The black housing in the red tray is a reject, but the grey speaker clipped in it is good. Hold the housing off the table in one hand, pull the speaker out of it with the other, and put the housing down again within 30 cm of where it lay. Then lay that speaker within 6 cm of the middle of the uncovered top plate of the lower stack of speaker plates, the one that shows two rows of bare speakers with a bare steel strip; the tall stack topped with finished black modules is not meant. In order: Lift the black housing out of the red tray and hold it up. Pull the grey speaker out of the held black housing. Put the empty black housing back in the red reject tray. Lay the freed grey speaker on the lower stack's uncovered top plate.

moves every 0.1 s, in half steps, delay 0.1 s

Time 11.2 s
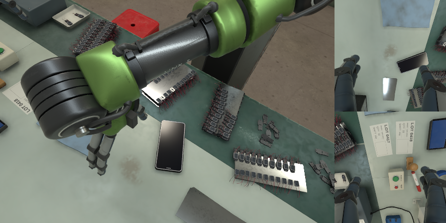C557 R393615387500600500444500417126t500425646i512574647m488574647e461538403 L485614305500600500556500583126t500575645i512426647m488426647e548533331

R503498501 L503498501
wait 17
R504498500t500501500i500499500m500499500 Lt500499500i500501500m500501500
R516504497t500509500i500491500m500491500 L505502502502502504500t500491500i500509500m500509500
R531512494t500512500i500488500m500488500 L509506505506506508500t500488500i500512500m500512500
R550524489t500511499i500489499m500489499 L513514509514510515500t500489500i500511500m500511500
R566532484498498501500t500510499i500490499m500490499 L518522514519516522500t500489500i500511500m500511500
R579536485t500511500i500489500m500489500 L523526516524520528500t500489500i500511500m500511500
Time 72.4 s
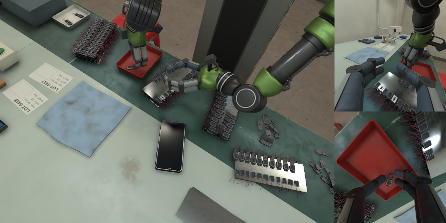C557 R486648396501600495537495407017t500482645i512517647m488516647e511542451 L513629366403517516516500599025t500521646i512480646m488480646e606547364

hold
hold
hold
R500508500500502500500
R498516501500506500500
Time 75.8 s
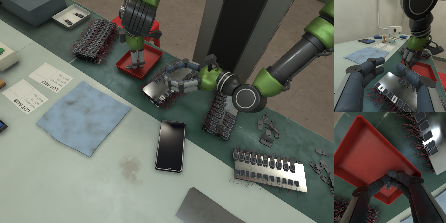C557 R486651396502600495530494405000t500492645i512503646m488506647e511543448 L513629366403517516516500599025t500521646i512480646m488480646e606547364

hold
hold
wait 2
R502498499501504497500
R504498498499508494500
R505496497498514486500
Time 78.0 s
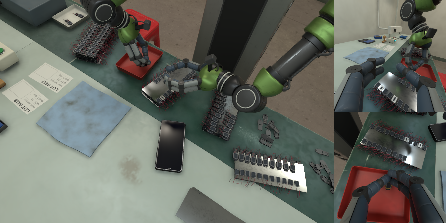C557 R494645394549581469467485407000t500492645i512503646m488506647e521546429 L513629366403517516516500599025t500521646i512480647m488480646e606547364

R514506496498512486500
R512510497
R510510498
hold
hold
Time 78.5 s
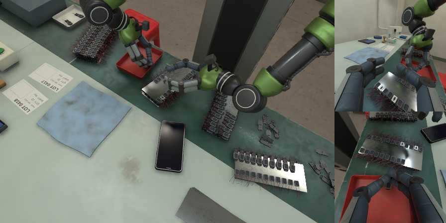C557 R496646394554577465459487410000t500492645i512503646m488506647e519547427 L513629366403517516516500599025t500521646i512480646m488480646e606547364

hold
R502502499
R504502498
R505502497
hold
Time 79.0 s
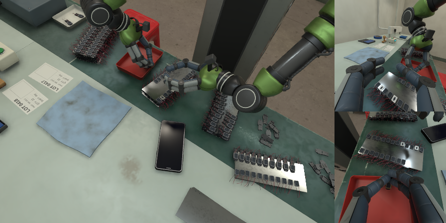C557 R497646393554577465460487409000t500492645i512503646m488505647e519547427 L513629366403517516516500599025t500521646i512480647m488480646e606547364

hold
hold
hold
Rt500500499i500503500m500499499
Rt500496500i500508501m500505500
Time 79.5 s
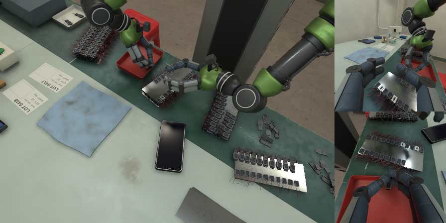C557 R497646393554577465460487409000t500492645i512503646m488505647e519547427 L513629366403517516516500599025t500521646i512480647m488480646e606547364

Rt500493501i500511501m500509500
Rt500493501m500510500
Rt500493501
Rm500503500
Rt500495501
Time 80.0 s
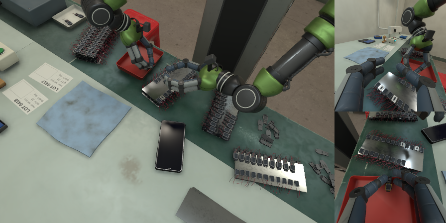C557 R497646393554577465460487409012t500485645i512514646m488515646e519547427 L513629366403517516516500599025t500521646i512480646m488480646e606547364

hold
hold
hold
Rt500499500
hold
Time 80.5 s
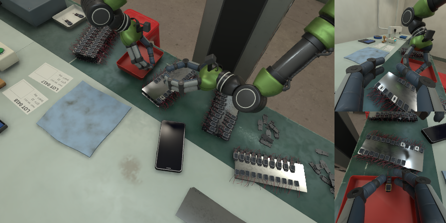C557 R497646393554577465460487409015t500483645i512514647m488515646e519547427 L513629366403517516516500599025t500521646i512480646m488480646e606547364

hold
Rt500500501
hold
hold
Rt500501500i500499500
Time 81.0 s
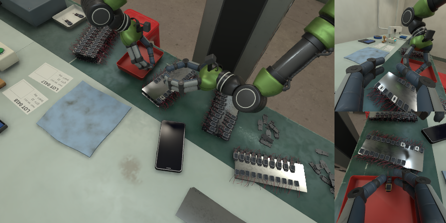C557 R497646393554577465460487409015t500483646i512514647m488515646e519547427 L513629366403517516516500599025t500521646i512480646m488480646e606547364

R502500499499498503500t500505500i500496500m500496500
R502498499499494507500
R504494500497486512500t500502499i500499500m500499500
R508492498497478517500t500505498i500496499m500497499
R511488499494470520500t500501500i500499500m500498500
R511488499494466525500
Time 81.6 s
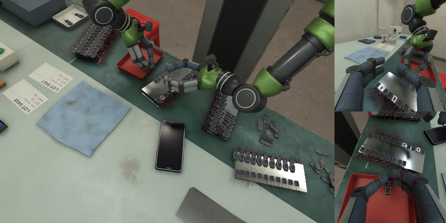C557 R498646393551580468468484407005t500489645i512510646m488512646e522546432 L513629366403517516516500599025t500521646i512480647m488480646e606547364

R511492499492464526500m500500501
R511494499493464528500i500501500
R513496498493462528500
R513496498493462528500
R513498498493462528500
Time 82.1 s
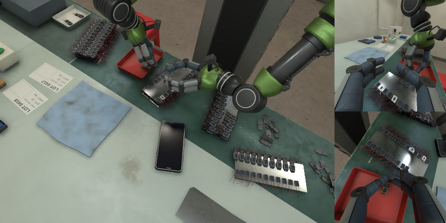C557 R500645393543587477495476403006t500488646i512511646m488511647e523543443 L513629366403517516516500599025t500521646i512480646m488480646e606547364

R513498498492464526500
R511498499492466526500
R511498499493468523500
R509498500495474518500
R506498499497482512500
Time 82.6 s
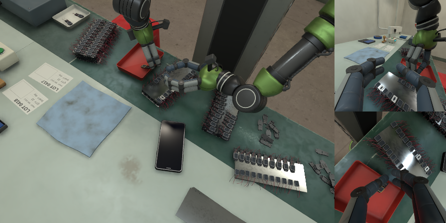C557 R502644393532593482523474406006t500488646i512511646m488511647e516541453 L513629366403517516516500599025t500521646i512480647m488480646e606547364

R504498500497490508500
R502500499
hold
hold
hold
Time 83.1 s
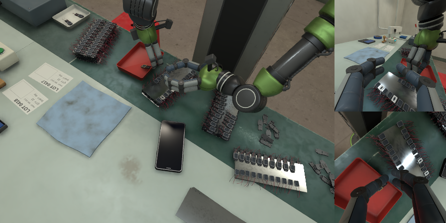C557 R502644393529594482530473408006t500488646i512511646m488511647e514540455 L513629366403517516516500599025t500521646i512480646m488480646e606547364

R498500501502504499500t500492500i500508500m500508500
R496500502504510498500t500490500i500510500m500509500
R493500503506518495500i500508500
R489500505510528493500
R486498504512536492500
R485498505514542491500
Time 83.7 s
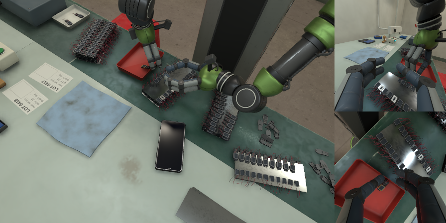C557 R501644394530594483517477404025t500478646i512520646m488520647e517541452 L513629366403517516516500599025t500521646i512480647m488480646e606547364

R483500506515544490500
R481504507515546489500
R481506507516546488500
R481506507516546488500
R481506507517546490500
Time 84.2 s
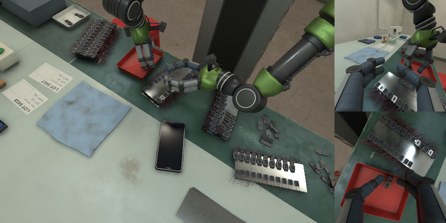C557 R497645395531593483485487402025t500478646i512520646m488520647e522543444 L513629366403517516516500599025t500521646i512480646m488480646e606547364

R481508507515544490500
R484508508515542490500
R483506506514538491500
R487504506510532493500
R490504502506524495500
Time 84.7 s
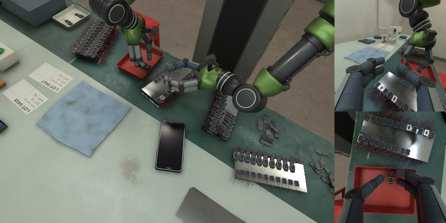C557 R494646396532593483458498409025t500478646i512520646m488520647e522545436 L513629366403517516516500599025t500521646i512480646m488480646e606547364

R495502503
R498500501504506498500
R501500502502502499500
hold
hold
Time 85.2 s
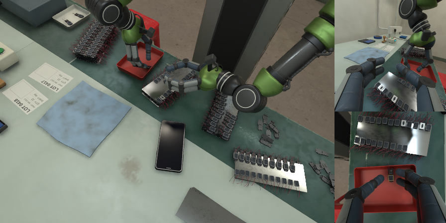C557 R493647396533593483453500412025t500478646i512520646m488520647e521545434 L513629366403517516516500599025t500521646i512480646m488480646e606547364

R500500500
hold
R502504499
R504510498
R505514497
R505518497
R505518496
R503516496
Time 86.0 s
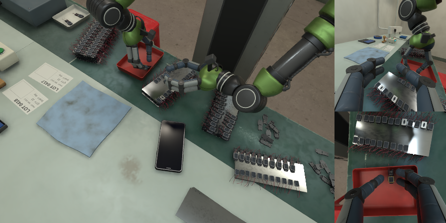C557 R494649396533593483453500412025t500478646i512520646m488520647e520546434 L513629366403517516516500599025t500521646i512480646m488480646e606547364

R503510496
R502506499
hold
hold
Rm500501500
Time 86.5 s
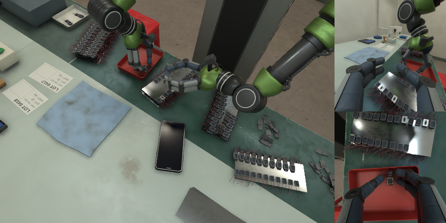C557 R494651395533593483453500412025t500478646i512520646m488520647e519546433 L513629366403517516516500599025t500521646i512480646m488480646e606547364

R503502501499500498500
Ri500501501
hold
R503500501500500500500
hold
Rm500501500
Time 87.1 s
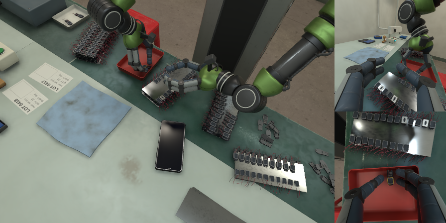C557 R494651395533593482453500412025t500478646i512520647m488520646e519546433 L513629366403517516516500599025t500521646i512480646m488480646e606547364

hold
Rt500504500i500497500m500498500
Rt500505500i500494500m500496500
Rt500505500m500496500
Rt500505500i500494500m500496500
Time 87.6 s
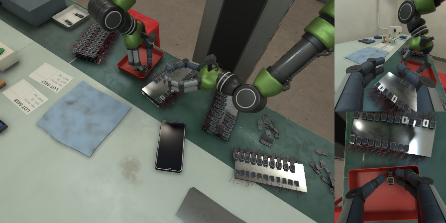C557 R494651395533593482453500412019t500482646i512517647m488518646e519546433 L513629366403517516516500599025t500521646i512480646m488480646e606547364

Rt500505500i500494500m500496500
Rt500505500i500494500m500496501
Rt500501500i500494499m500496500
Rt500503499i500497499m500499500
Rt500506497i500496497m500497498
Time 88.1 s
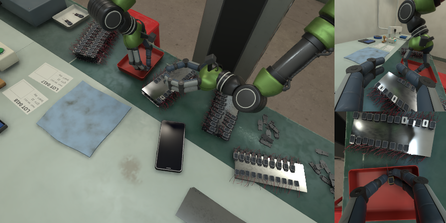C557 R494650395533593482453500412011t500486646i512512648m488515647e519546433 L513629366403517516516500599025t500521646i512480646m488480646e606547364

Rt500507497i500496498
R500502500i500495498m500495498
hold
hold
R500496500
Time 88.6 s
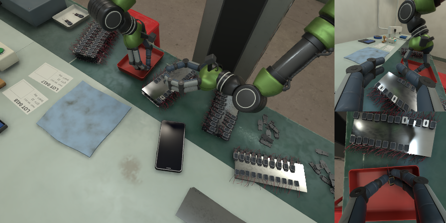C557 R494650395533593482453500412007t500488645i512510646m488515646e519546433 L513629366403517516516500599025t500521646i512480647m488480646e606547364

R500492500
R500488500
R498486501
hold
Rt500502500
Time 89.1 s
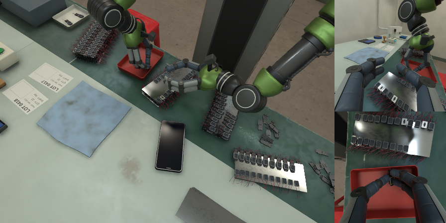C557 R494649395533593482453500412001t500491644i512508646m488511645e520545434 L513629366403517516516500599025t500521646i512480647m488480646e606547364

Rt500501500i500498500
Rt500499502i500499501m500500502
Rt500501502i500498501m500499502
Ri500498501m500498501
Rt500503500m500495500
Rt500502500m500495500
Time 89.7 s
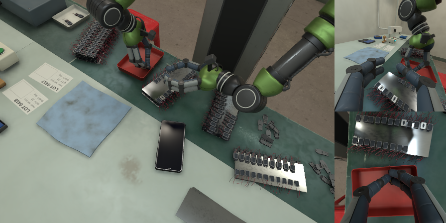C557 R494648396533593482453500412000t500493646i512505647m488509647e520545434 L513629366403517516516500599025t500521646i512480646m488480646e606547364

R501500502m500499500
Rt500504498i500497498m500498498
Rt500505497i500496498m500497498
R500500500m500498498
Rt500498500i500502500m500503500
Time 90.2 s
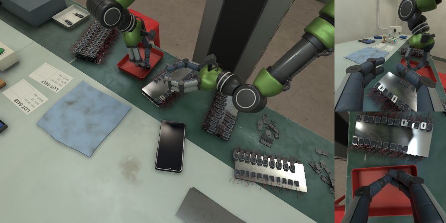C557 R494648396533593482453500412000t500496644i512504646m488506646e521545434 L513629366403517516516500599025t500521646i512480647m488480646e606547364

Rt500488501i500511500m500510501
Rt500483501i500516500m500514501
Ri500514501m500512501
hold
hold
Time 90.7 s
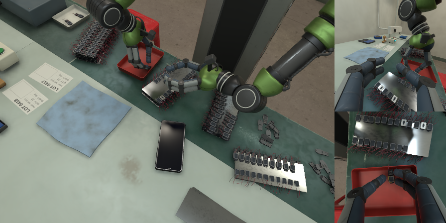C557 R494648396533593482453500412022t500480645i512519646m488519646e521545434 L513629366403517516516500599025t500521646i512480646m488480646e606547364

hold
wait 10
R502500499502500504500
R502500499504500509500
R503502501507498519500
R503502501511498528500
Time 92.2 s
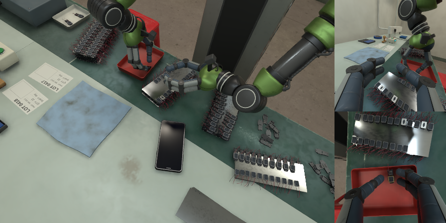C557 R494648395529594484453500412026t500478645i512521647m488521647e521545436 L513629366403517516516500599025t500521646i512480646m488480646e606547364

R504504500514498533500
R504504498514498535500
R504504498513498532500
R504506498509500524500
R502510499507500514500
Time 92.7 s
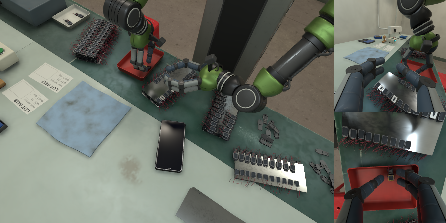C557 R494650396508599493454498411026t500478645i512521647m488521647e517544444 L513629366403517516516500599025t500521646i512480646m488480646e606547364

R502512499503500507500
R500510500
R502506499
hold
hold
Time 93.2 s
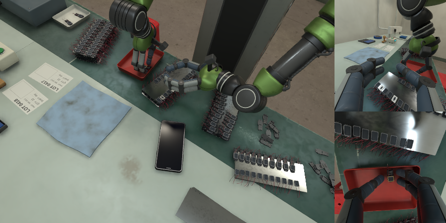C557 R494651395505600495454498411026t500478645i512521647m488521647e515544444 L513629366403517516516500599025t500521646i512480646m488480646e606547364

hold
R498502501
R498504501
R498504501
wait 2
R500502500502500499500t500503500i500495500m500496500
R500502500504500498500t500504500i500494500m500495500
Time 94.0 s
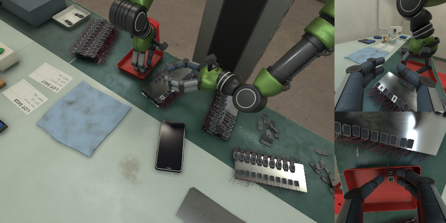C557 R494652395505600495454498411025t500478645i512521647m488521647e515544444 L513629366403517516516500599025t500521646i512480647m488480646e606547364

Rt500504500i500494500m500495500
Rt500504500i500494499m500495500
Rt500504500i500494499m500495500
Rt500504500i500495500m500495500
Rt500499500i500500501m500495500
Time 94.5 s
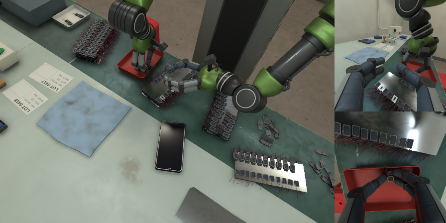C557 R494652395506600496455499411013t500484645i512512646m488515646e514544443 L513629366403517516516500599025t500521646i512480647m488480646e606547364

Rt500502499i500499499m500499499
Rt500505498i500496498m500497499
Rt500506498m500498499
Rm500497499
hold
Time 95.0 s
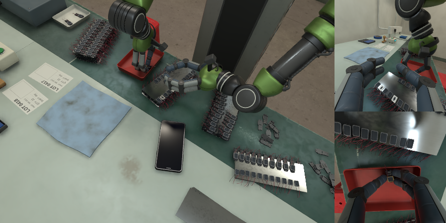C557 R494652395506600496454499411011t500485645i512512646m488514646e514544443 L513629366403517516516500599025t500521646i512480646m488480646e606547364

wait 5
R501494502
R499488503
R498482501
R498482501
R500486500i500495498
hold
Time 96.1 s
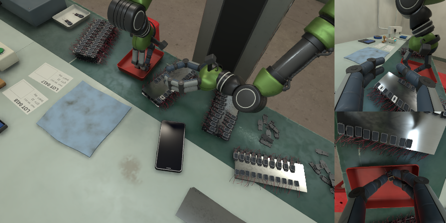C557 R494649396506600496454499411009t500486644i512512646m488513646e515544444 L513629366403517516516500599025t500521646i512480646m488480646e606547364

R500496500
hold
hold
R500492500500504500500 Lt500494500i500505500m500505500
R499482498500510500500
R498468496500522500500 L498498501496502502500t500494500i500505500m500505500
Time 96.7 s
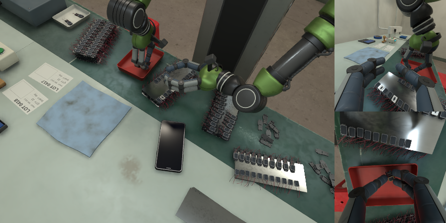C557 R493648396506600496453499412009t500486644i512512646m488513646e516544445 L513629366403517516516500599017t500517646i512483647m488483647e606547364

R496458495501530502500 L496498502491504504500t500498499i500501500m500501500
R495460494501540502500 L494496501481508507500t500494498i500504499m500504499
R493466494501546502500 L489496501474512510500t500499500i500503500m500503500
R493474494498550501500 L487494502466516512500t500495499i500504499m500504499
R492480493498550501500 L485492501462520514500t500490496i500508497m500508497
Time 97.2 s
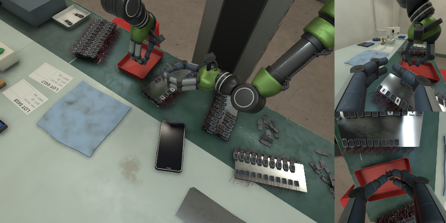C557 R492641394504600495432499427009t500486644i512512646m488513646e521542446 L512628366403515519521513597008t500512645i512488646m488488646e605548363

R492482493501552502500 L483490501460520514500t500501500i500500501m500500501
R494484492501552502500 L483490501459520515500t500505502
R494484492501552502500 L481490502459520515500i500496502m500496502
R494482492499552503500 L483492501459522515500
R492482493499552503500 L483492501459522515500i500499500m500499500
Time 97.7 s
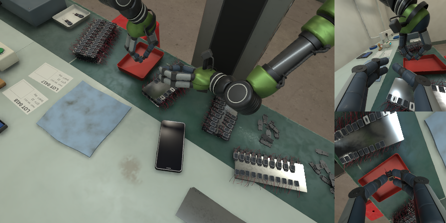C557 R491637393501600495411498455009t500486644i512512646m488513646e525542445 L508626367405512529531541586009t500513646i512488647m488488647e605548363

R492482493499552503500 L483490501457522516500
R492484493498552501500 L481490502457520516500
R494484492498552501500 L481490502457520516500
R492484493499552503500 L481490502459520515500
R492482493501552502500 L483490501459522515500
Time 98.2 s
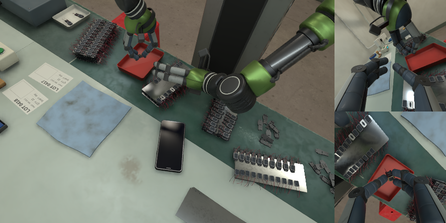C557 R489634391497600494401497489009t500486644i512512646m488513646e530540445 L505624367409512539537567565009t500514646i512487647m488487647e605548363

R492484493501552502500t500502500i500495498m500498499 L483490501459522515500
R494484492499548503500 L483490501457520516500
R496490495498534501500 L481490502457520516500
L484490503459520515500
L487492502470514512500
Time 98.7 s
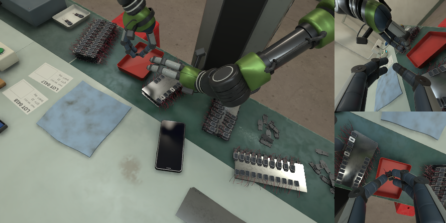C557 R488631390495600495402496517009t500485645i512511646m488512645e534539444 L501623368414515548536586537009t500514646i512487647m488487647e606547362

R500498500500502500500
hold
hold
hold
R509500491500502500500 L506502493496498500500
R517500479501504502500 L513504485492496502500
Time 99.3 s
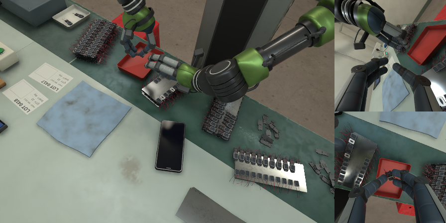C557 R488631390495600496402496518009t500485645i512511646m488512645e534539445 L500622368415516550534589529009t500514646i512487647m488487647e607547362

R528500460501506502500 L524508471486492502500
R539500446501506502500 L532512460480488505500
R545500436500508500500 L539514452476484505500
R551500429498508501500 L539514451476484505500
R552500429498510501500 L534512455478486504500
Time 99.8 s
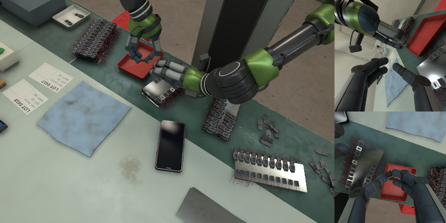C557 R494631381494600497403494522009t500485645i512511646m488512645e523540452 L505624361411520542531593521009t500514646i512487647m488487647e612546366

R551500429498510501500 L526510466482488504500
R544500439t500504498m500499500 L518508478
R533500453499506498500
R522500472499504498500
L502500499
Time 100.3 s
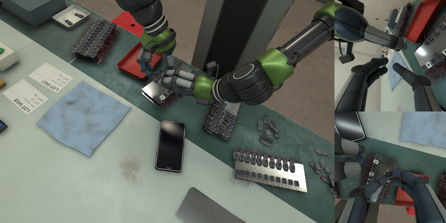C557 R502632369493600497404494527008t500486645i512511646m488512645e511542452 L510626355409522535528595514009t500514646i512487647m488487647e614545369

hold
hold
hold
hold
L495502504504502498500
L489504510505502497500
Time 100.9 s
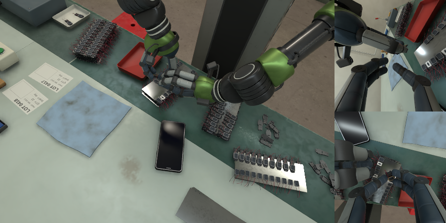C557 R503632368493600497404494528008t500486645i512511646m488512645e511542452 L510626355409522535528595514009t500514646i512487647m488487647e614545369

L483506515509504496500
L479508517513504494500
L479508517511504495500
L481510516509502496500
L485508514
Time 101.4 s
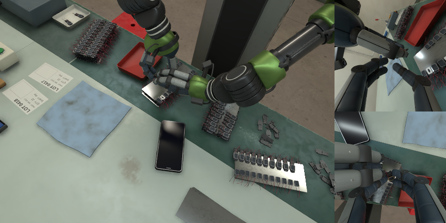C557 R503632368493600497404494528008t500486645i512511646m488512645e511542452 L506628358410522538531593520009t500514646i512487647m488487647e611546366

L488506512
hold
hold
L498500501
hold
hold
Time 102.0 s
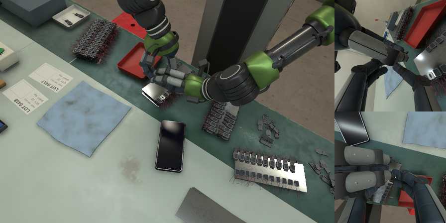C557 R503632368493600497404494528008t500486645i512511646m488512645e511542452 L504628360410522538532592521009t500514646i512487647m488487647e610547364

Lt500495500i500506500m500506500
hold
Lt500494500i500506500m500506500
Lt500499499i500501499m500501499
Rt500502500 Lt500495498i500504498m500504498
Lt500493497i500506498m500506498
